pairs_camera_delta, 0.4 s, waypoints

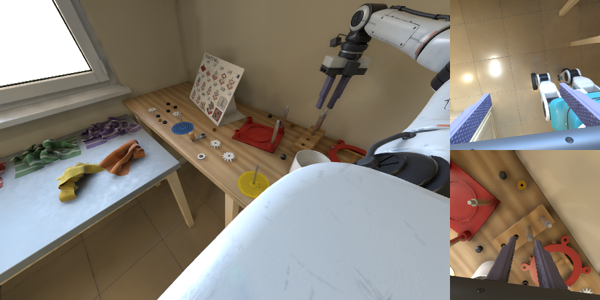R 396 -178 598, -1 73 68, 100 0 2, 34. L -323 214 0, 0 73 68, 70 -49 52, 128. Base. Head -46 43. Camera 464, 0 -73 -68

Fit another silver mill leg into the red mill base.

R: position x=+9 y=-2 z=+4 rotation rx=+0.2 ry=+0.3 rz=-0.6 | L: position x=+0 y=+0 z=+0 rotation rx=-0.1 ry=+0.0 rz=+0.0 | base forward=+0 left=+0 turn_left=+0.0 | head pan=+0.1 tilt=+0.0
